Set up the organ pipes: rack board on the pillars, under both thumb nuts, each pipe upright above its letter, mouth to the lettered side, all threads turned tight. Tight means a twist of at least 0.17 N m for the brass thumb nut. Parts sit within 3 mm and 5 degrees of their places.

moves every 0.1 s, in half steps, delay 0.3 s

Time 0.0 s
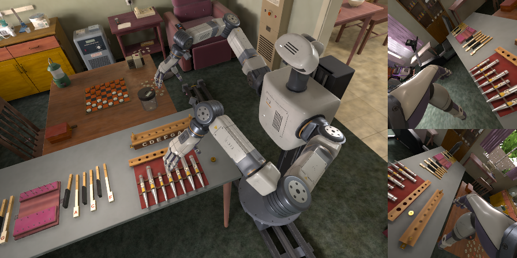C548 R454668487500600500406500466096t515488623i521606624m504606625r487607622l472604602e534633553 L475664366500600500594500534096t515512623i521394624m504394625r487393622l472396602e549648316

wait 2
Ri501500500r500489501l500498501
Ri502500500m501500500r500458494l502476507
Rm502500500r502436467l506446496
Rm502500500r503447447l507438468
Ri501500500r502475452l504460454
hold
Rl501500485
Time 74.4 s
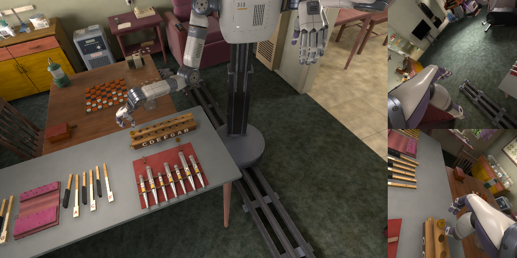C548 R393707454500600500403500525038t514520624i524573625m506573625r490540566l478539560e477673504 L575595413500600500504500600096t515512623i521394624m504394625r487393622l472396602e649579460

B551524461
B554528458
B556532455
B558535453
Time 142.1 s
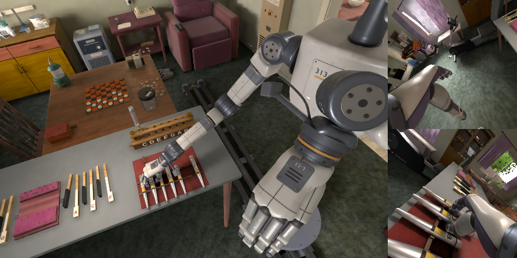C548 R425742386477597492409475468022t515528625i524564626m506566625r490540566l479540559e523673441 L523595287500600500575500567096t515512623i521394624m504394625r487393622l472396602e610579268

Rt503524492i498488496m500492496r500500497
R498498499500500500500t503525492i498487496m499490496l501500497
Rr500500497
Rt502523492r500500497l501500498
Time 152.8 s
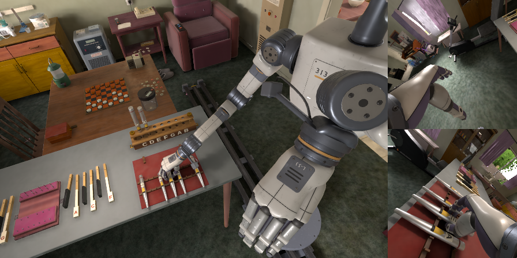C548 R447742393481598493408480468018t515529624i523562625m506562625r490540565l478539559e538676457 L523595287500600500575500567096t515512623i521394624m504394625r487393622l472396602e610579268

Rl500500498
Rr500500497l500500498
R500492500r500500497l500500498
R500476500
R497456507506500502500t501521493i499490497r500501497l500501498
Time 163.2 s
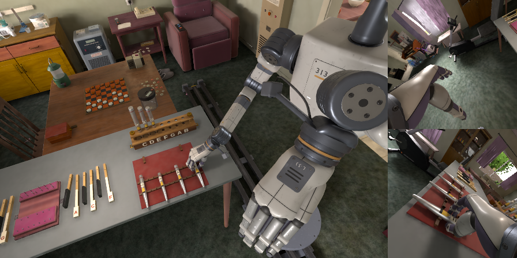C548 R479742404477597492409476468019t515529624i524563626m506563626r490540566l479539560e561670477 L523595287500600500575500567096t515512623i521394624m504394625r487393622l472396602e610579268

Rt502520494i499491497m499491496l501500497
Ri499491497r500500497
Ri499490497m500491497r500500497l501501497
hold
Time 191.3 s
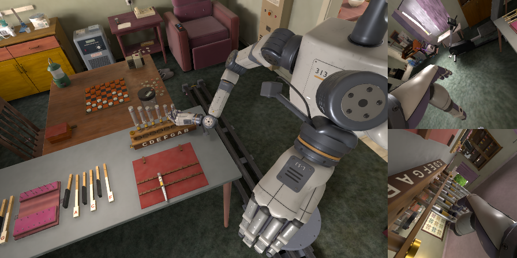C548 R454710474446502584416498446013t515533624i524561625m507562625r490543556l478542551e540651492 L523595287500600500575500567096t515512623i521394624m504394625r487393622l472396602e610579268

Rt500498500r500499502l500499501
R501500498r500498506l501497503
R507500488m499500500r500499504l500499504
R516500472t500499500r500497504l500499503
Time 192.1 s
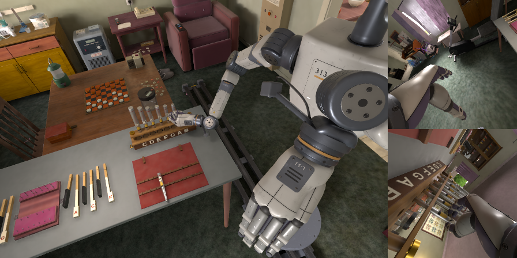C548 R455710471446502584416498446021t515529624i524565625m506565625r490541560l478540554e540653491 L523595287500600500575500567096t515512623i521394624m504394625r487393622l472396602e610579268

R478516431464502483500
R477516433462502482500
R478516431460502482500m500501500
R478514431461502484500
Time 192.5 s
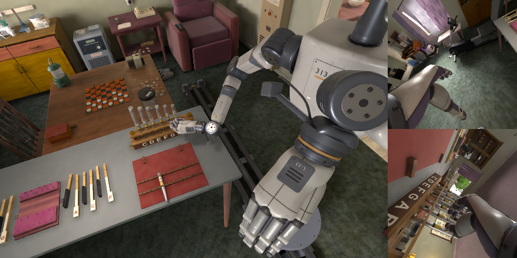C548 R457712456448518583415495448022t515528624i524565625m506565625r490540565l478539559e541658487 L523595287500600500575500567096t515512623i521394624m504394625r487393622l472396602e610579268

R478516431461502484500
R478516431462502482500
R479516433462502482500e481514471
R479516435461502484500e480512470
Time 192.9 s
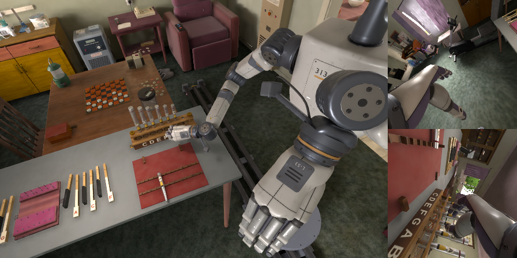C548 R453716444453542577413492451025t515527624i524567625m506566625r490540566l478539559e539662481 L523595287500600500575500567096t515512623i521394624m504394625r487393622l472396602e610579268

R479518435461502484500
R477518433461502484500
R477516433462502482500
R477516435462502482500
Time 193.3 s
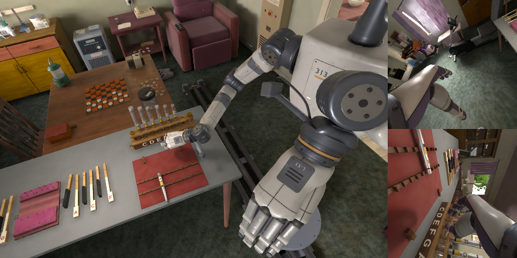C548 R448720428461569561411489455025t515527624i524567625m506567625r490540566l478539559e536666475 L523595287500600500575500567096t515512623i521394624m504394625r487393622l472396602e610579268

R477518435459502484500
R479520435461502484500
R478520437461502484500
R478518437461502484500
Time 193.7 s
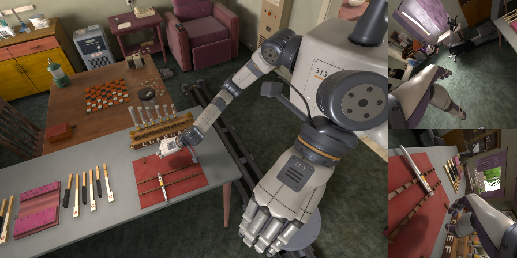C548 R444725414471586541409488460025t515527624i524567625m506567625r490540566l478539559e532669467 L523595287500600500575500567096t515512623i521394624m504394625r487393622l472396602e610579268

R478518437461502484500
R480518442465502484500
R486514455475502488500
R490510472483502493500
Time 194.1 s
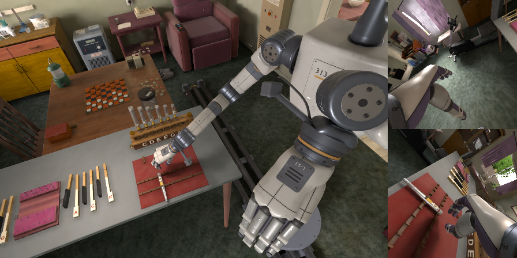C548 R440729400482597516407488465025t515527624i524567625m506567625r490540566l478539559e529671460 L523595287500600500575500567096t515512623i521394624m504394625r487393622l472396602e610579268

R494504487
R500502496496500500500
hold
hold
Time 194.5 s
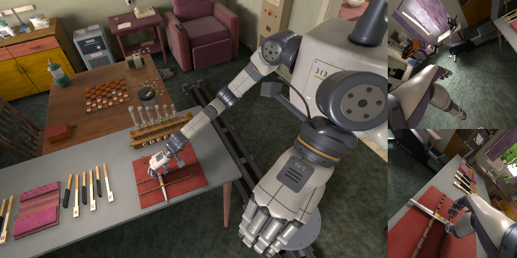C548 R437732390490599498406490468025t515527624i524567625m506567625r490540566l478539559e525671454 L523595287500600500575500567096t515512623i521394624m504394625r487393622l472396602e610579268

hold
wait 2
R497510501501498496500
R496522500502498494500
R492536499502498494500
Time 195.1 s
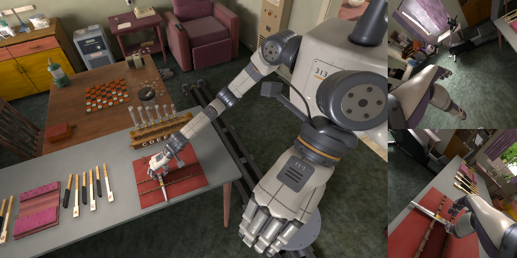C548 R437732390490599496406489468025t515527624i524567625m506567625r490540566l478539559e525671454 L523595287500600500575500567096t515512623i521394624m504394625r487393622l472396602e610579268

R494544498502500494500
R496540499
R498528499t500505500i500494500m500495500
R500516500i500490500
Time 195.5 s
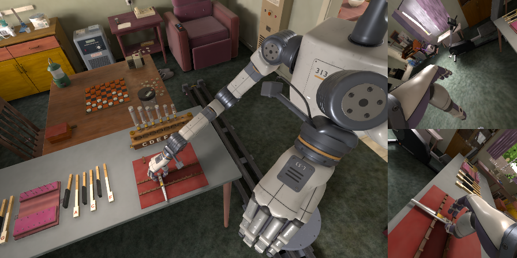C548 R436736390493600497406492467025t515527624i524567625m506567625r490540566l478539559e524671452 L523595287500600500575500567096t515512623i521394624m504394625r487393622l472396602e610579268

R500508500i500495500m500495500
Rt500504500i500495500m500495500
Rt500499500i500499500m500497500
Rt501505499i499495499m500498499r500501499
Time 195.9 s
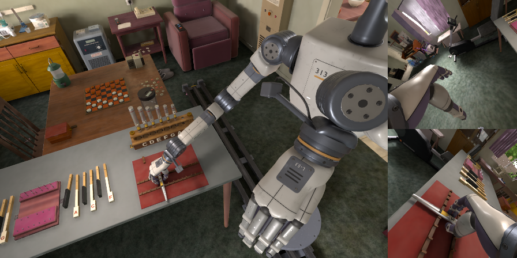C548 R436742389494600498406494467018t515530624i524562626m506563625r490540566l478539559e523672449 L523595287500600500575500567096t515512623i521394624m504394625r487393622l472396602e610579268

Rt501512496i498493497m500496497r500500497l501501498
Rt502517494i498491496m500494496
R500500500r500500497l501501497
Ri499490497m499493498r500500497
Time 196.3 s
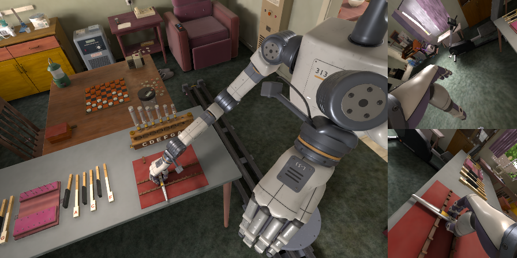C548 R436743389494600498406494467015t515531625i524560626m506560626r490540566l478539559e523672448 L523595287500600500575500567096t515512623i521394624m504394625r487393622l472396602e610579268

Rr500500497l500500498
Rr500500497l500500498
R500492500r500500497l500500498
R500478500
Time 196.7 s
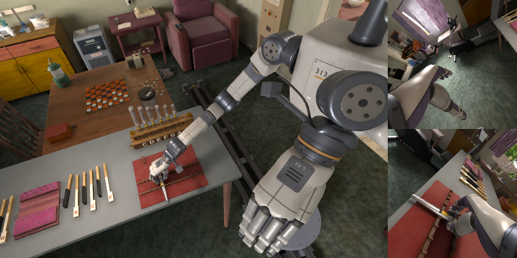C548 R436743390494600498406494467011t515533623i524559625m506560624r490540562l479540556e523672448 L523595287500600500575500567096t515512623i521394624m504394625r487393622l472396602e610579268

R504456510506498502500t501516495m500494497r500501498l500501498
R513438527514498508500e503486546
R523432546523496512500e510484560
R530442559531496515500t502516495r499501499l500501498e516486562
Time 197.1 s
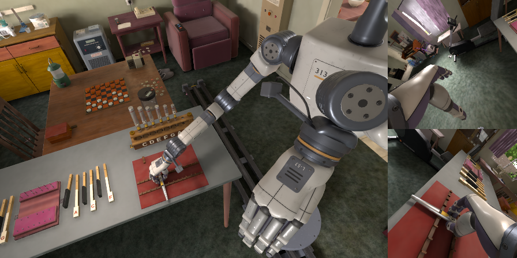C548 R436742389494600498406494467011t515533624i524559625m506559625r491540559l479540554e523672449 L523595287500600500575500567096t515512623i521394624m504394625r487393622l472396602e610579268

R533452569536496517500
R536458572536496517500
R535458574539496516500r500501499
R536458572539496516500
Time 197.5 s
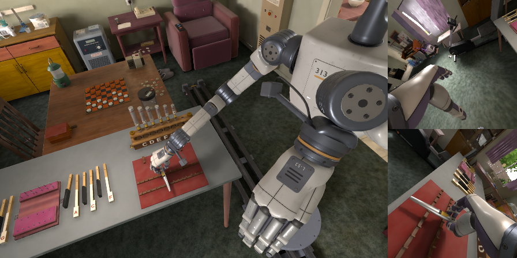C548 R439729398487598512407492464011t514532624i524558625m506559625r490541557l478541552e525669460 L523595287500600500575500567096t515512623i521394624m504394625r487393622l472396602e610579268

R534458572538496518500
R534460572536496517500
R535460574536496517500
R533460574538496518500
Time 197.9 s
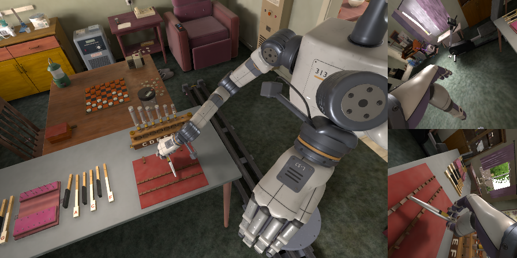C548 R446720413475590536409491459011t514532624i524558625m506559625r490542556l478542551e530665472 L523595287500600500575500567096t515512623i521394624m504394625r487393622l472396602e610579268

R533460574539496516500e512458550
R535460574539498516500e510456549
R535460574538498518500e511454548
R535462574538496518500
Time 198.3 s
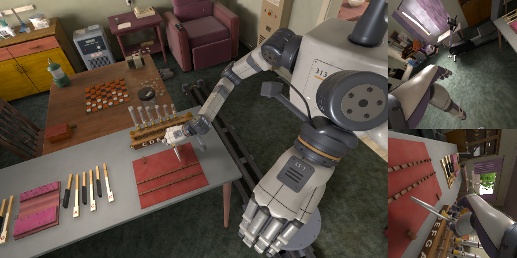C548 R452711429464574556411491454011t514532624i524558625m506559625r490542556l478542551e534659482 L523595287500600500575500567096t515512623i521394624m504394625r487393622l472396602e610579268

R533462574538496518500
R534462576538496518500t503516495r500501499
R530464577536496517500
R524468579536496517500e506444535
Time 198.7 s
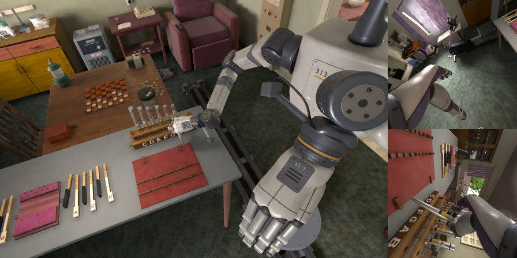C548 R459702444454552572414493450011t514532624i524558625m506559625r490542556l478542551e537650492 L523595287500600500575500567096t515512623i521394624m504394625r487393622l472396602e610579268

R513478585536498517500e500448528
R498492590536498517500
R487500581532498513500
R486506561522498509500
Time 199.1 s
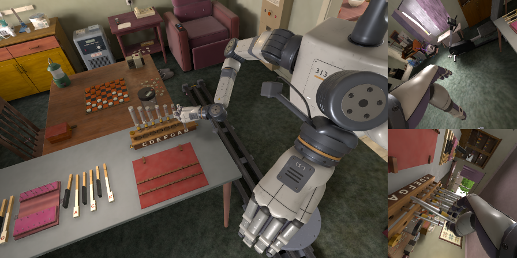C548 R465694460447527581416497446011t515532624i524558625m506559625r490543556l478542551e539639500 L523595287500600500575500567096t515512623i521394624m504394625r487393622l472396602e610579268

R488504536511500504500
hold
R499500502502500501500
hold
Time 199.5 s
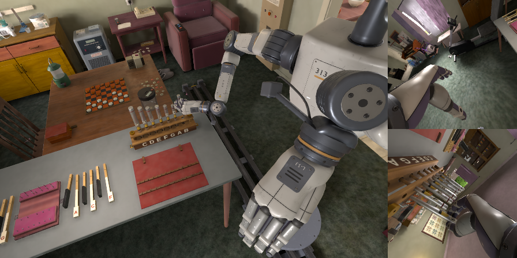C548 R464692475444506583417500444011t515532624i524558625m506559625r490543556l478542551e539632503 L523595287500600500575500567096t515512623i521394624m504394625r487393622l472396602e610579268

hold
hold
R500504500499498504500
R500508500498496506500
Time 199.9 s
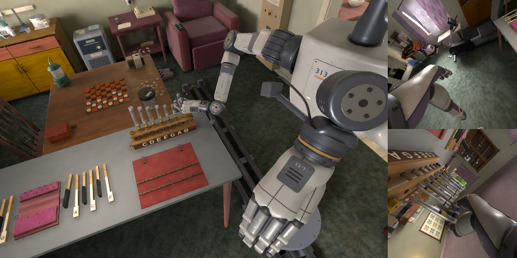C548 R463692478444502583417501444011t515532624i524558625m506559625r490543556l478542551e539632503 L523595287500600500575500567096t515512623i521394624m504394625r487393622l472396602e610579268

R500514500498496506500
R500518500498498506500
R500520500
R500520500
R500512500
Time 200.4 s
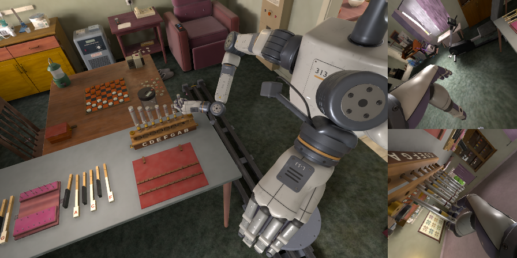C548 R463694478442501582418498443011t515532624i524558625m506559625r490543556l478542551e540634503 L523595287500600500575500567096t515512623i521394624m504394625r487393622l472396602e610579268

hold
hold
hold
R500508500
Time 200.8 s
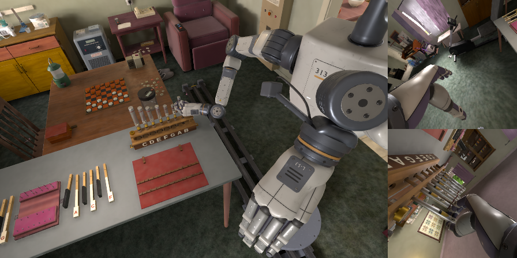C548 R463697478442501582418496442011t515532624i524558625m506559625r490543556l478542551e541637502 L523595287500600500575500567096t515512623i521394624m504394625r487393622l472396602e610579268

R500520500
R500534500
R500542500
R500540500498498499500
R500532500e500518489
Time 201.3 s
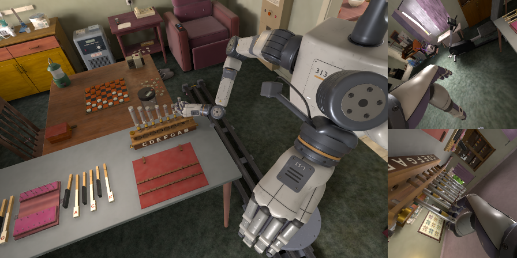C548 R463699478442501582418497442011t515532624i524558625m506559625r490543556l478542551e541639501 L523595287500600500575500567096t515512623i521394624m504394625r487393622l472396602e610579268

R500522500t504516495i497490496
R500516500
R500510500
hold
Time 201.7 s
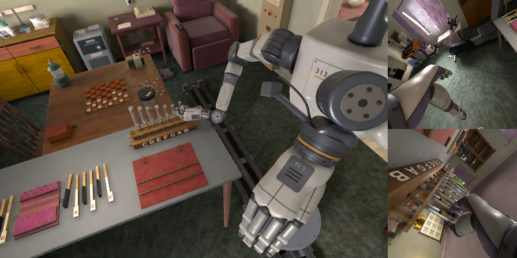C548 R463707478442502581419496442011t515532624i524558625m506559625r490543556l478542551e543644498 L523595287500600500575500567096t515512623i521394624m504394625r487393622l472396602e610579268

hold
hold
hold
R500498500503500499500
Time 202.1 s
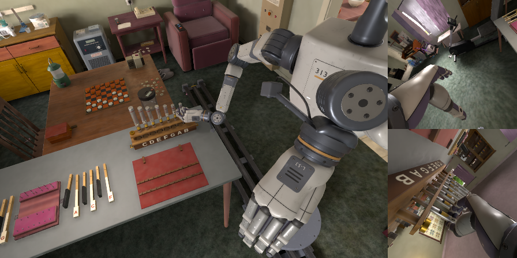C548 R463709478442502581419496442011t515532624i523558625m506559625r490543556l478542551e543646497 L523595287500600500575500567096t515512623i521394624m504394625r487393622l472396602e610579268

hold
Rt502512497i499493498m500496499
R500502500t501504499i500497499m500499499
Rt500499500i500501500m500501500
Rt500497500i500503500m500503500
hold
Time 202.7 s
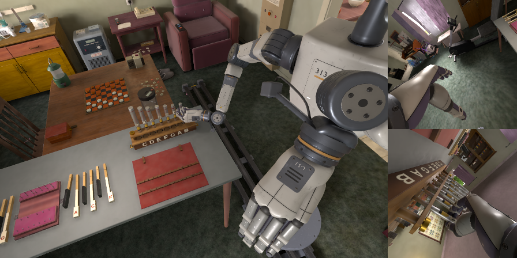C548 R463709478442501581419497442012t515532624i523558625m506559625r490543556l478542551e543646497 L523595287500600500575500567096t515512623i521394624m504394625r487393622l472396602e610579268

hold
Rt500501500i500503500m500502500r500499502l500499501
R502502501t500501500r500497503l501497503
R504502500t500500501r500498506l501498505
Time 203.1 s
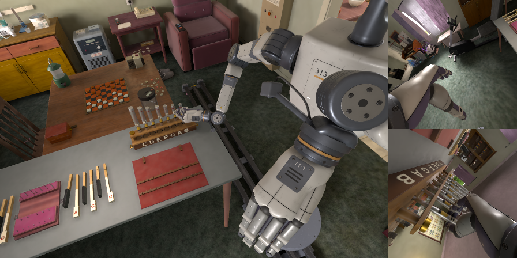C548 R463709478442501581419497442017t515529624i523561625m506562625r490543556l478542551e543646497 L523595287500600500575500567096t515512623i521394624m504394625r487393622l472396602e610579268

R510500491t500499500m500501500r500499504
R518498477r500500503l500500502
R530488458r500500502l500501503
R538474444r500500502
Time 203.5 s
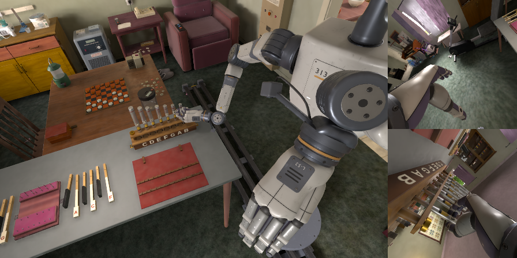C548 R463709478442501581419497442019t515530624i523564625m506564625r490540560l479539554e543646497 L523595287500600500575500567096t515512623i521394624m504394625r487393622l472396602e610579268

R532446446r500500502l500500503
R520428461r500500502e490472515
R507434477r500500502
R503458486r500500502
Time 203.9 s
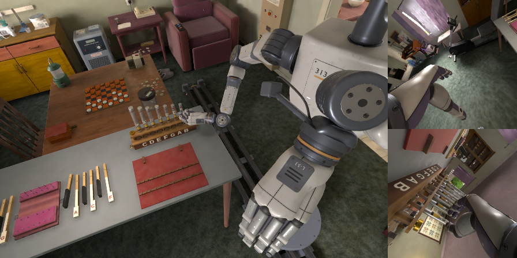C548 R469706469442501581419497442020t515529624i523564625m506564625r490541563l478540558e545648497 L523595287500600500575500567096t515512623i521394624m504394625r487393622l472396602e610579268

R502480494l501500501
hold
hold
hold
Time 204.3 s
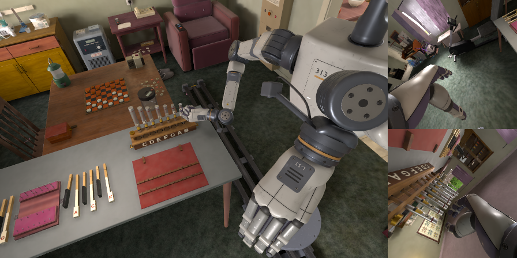C548 R471695464442501581419498442020t515529624i523564625m506564625r490540565l478539559e543643500 L523595287500600500575500567096t515512623i521394624m504394625r487393622l472396602e610579268

hold
hold
hold
R496494499494502498500
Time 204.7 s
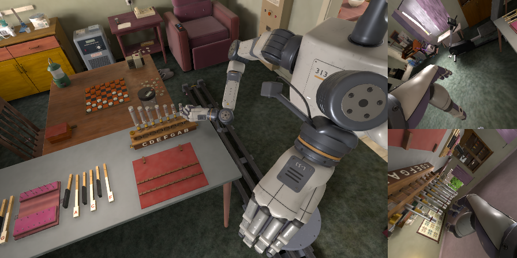C548 R471694464442501581419497442020t515529624i523564625m506564625r490541566l479539560e543642500 L523595287500600500575500567096t515512623i521394624m504394625r487393622l472396602e610579268

R494488498489504496500
R491478496479508494500
R489470496471510491500
R485462494466512488500
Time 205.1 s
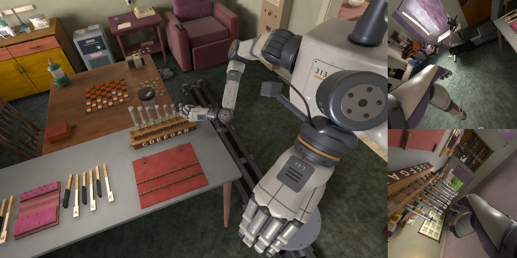C548 R471694464442502582418497442020t515529624i523564625m506564625r490541566l479539560e543642500 L523595287500600500575500567096t515512623i521394624m504394625r487393622l472396602e610579268

R483460493464512488500
R483460495461512489500e497472512
R483460495461512489500
R483460495464512488500
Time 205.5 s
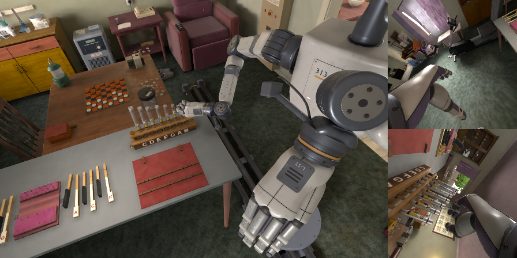C548 R469688463449524583414492450020t515529624i523564625m506564625r490541566l479539560e543638502 L523595287500600500575500567096t515512623i521394624m504394625r487393622l472396602e610579268

R484460498464512488500
R484462498463512490500e534518501
R484462498461514489500e536530495
R479462498461514489500
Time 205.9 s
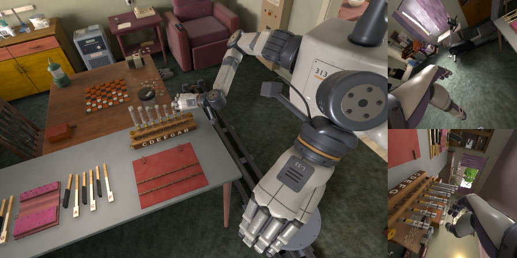C548 R466682462458546578410487459020t515529624i523564625m506564625r490541566l479539560e543633504 L523595287500600500575500567096t515512623i521394624m504394625r487393622l472396602e610579268

R475464498462512487500
R468468500464512488500
R459474501464512488500
R448478501461512489500
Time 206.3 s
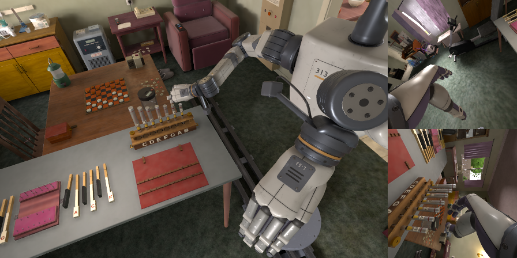C548 R462674461470570564405485473020t515529624i523564625m506564625r490541566l479539560e549637504 L523595287500600500575500567096t515512623i521394624m504394625r487393622l472396602e610579268

R439482501461512489500
R430486502461512489500e452498485
R425488504462512487500
R423490504464512488500
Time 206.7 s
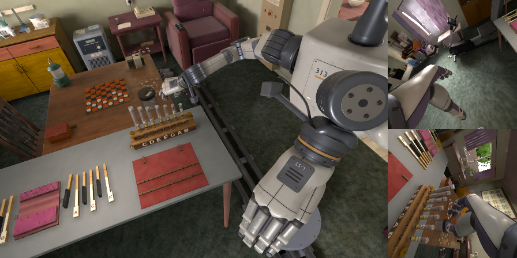C548 R454670460482587546402488484020t515529624i523564625m506564625r490541566l479539560e546640502 L523595287500600500575500567096t515512623i521394624m504394625r487393622l472396602e610579268

R423490504463512490500
R427492505463512490500
R433492505465512490500
R449494503475510492500
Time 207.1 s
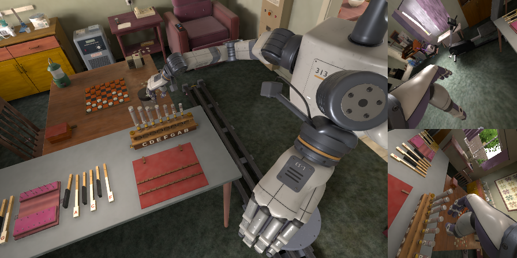C548 R440668460493597523400494495020t515529624i523564625m506564625r490541566l479539560e535639499 L523595287500600500575500567096t515512623i521394624m504394625r487393622l472396602e610579268

R467496502484506496500
R484498502
hold
R500500500500500500500
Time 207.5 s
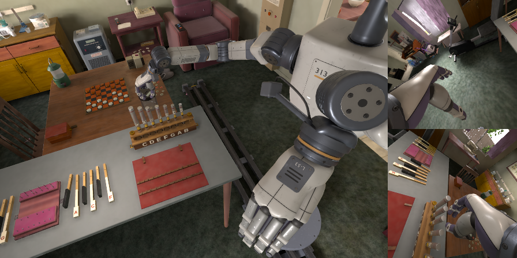C548 R428667460500600502400500503020t515529624i523564625m506564625r490541566l479539560e526637495 L523595287500600500575500567096t515512623i521394624m504394625r487393622l472396602e610579268

hold
hold
hold
hold
R500502500500504500500i500501500m500501500
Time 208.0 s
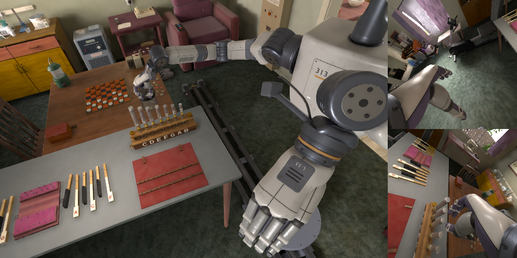C548 R426667461501600500400501504020t515529624i523564625m506564625r490541566l479539560e524636494 L523595287500600500575500567096t515512623i521394624m504394625r487393622l472396602e610579268

R499504502499510502500t500499500i500502500m500502500
R497506503499520502500
R494510504500528500500t500498500i500502500m500502500
R492512503500534500500e484490496
R491514505500536500500t500494500i500506500m500506500
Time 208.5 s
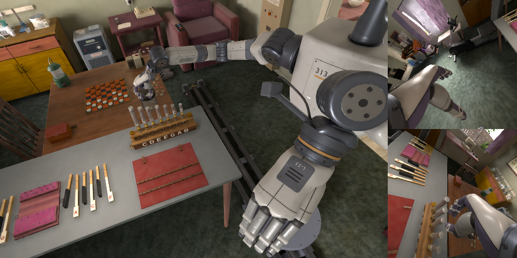C548 R426667461500600500400500507021t515529624i523565625m506565625r490541566l479539560e524636494 L523595287500600500575500567096t515512623i521394624m504394625r487393622l472396602e610579268

R493514506500538500500
R493514506500538500500
R493516506500538500500
R493516506500538500500
